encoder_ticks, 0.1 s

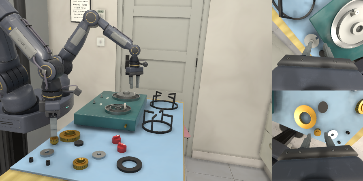R joints 22 12 4 124 -31 42 -27, 336 -324 926, 0 0 -100, 52 -85 0, 46. L joints -9 31 -26 90 -5 55 -46, 501 312 971, 4 -3 -100, -59 -81 0, 40. Torso joints 531. Base. Camera 763 -989 1274, -18 95 -24, 98 20 5
2294,2189,2088,3456,1699,2520,1740,46,1951,2399,1757,3071,1986,2678,1520,40,531,0,0,2048

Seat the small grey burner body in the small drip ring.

2293,2189,2088,3456,1698,2521,1741,46,2005,2410,1804,3054,1957,2685,1340,40,531,0,0,2048
